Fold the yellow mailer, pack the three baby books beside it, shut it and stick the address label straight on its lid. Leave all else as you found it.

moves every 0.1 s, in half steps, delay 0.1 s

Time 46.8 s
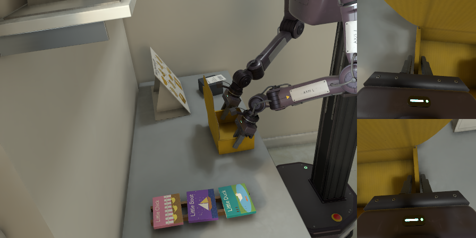C533 R526700557452587494488500599024e621618606 L533700500452588495489500599024e627614459

R535384523494470517500 L541382481500474502540e524474457
R526392535490450531500 L539390463498456504540e498476453
R520396547488444531500 L534394454498450500540e470476450
R521396555489448525500 L530394453502452496540
R525400562494462513500 L528394455505458493540
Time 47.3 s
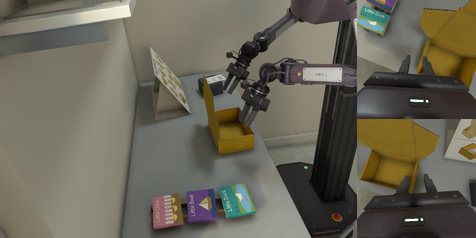C533 R535669566443576469454501589040e637607630 L544669493457588480458500591039e630607446

R528404568500476502500 L530394455508464487540
R527406572504484497500 L528392453510468483540
R528414568505486495500 L527398459510472485535
R519446541 L519436476505484491500
R508482513502498498500
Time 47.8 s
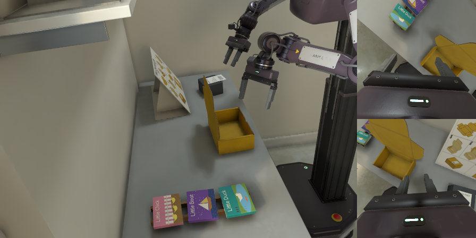C533 R541645584449576459438500578040e639583655 L550641482473594477433499575110e617595431

hold
L500500498
hold
hold
R506498501
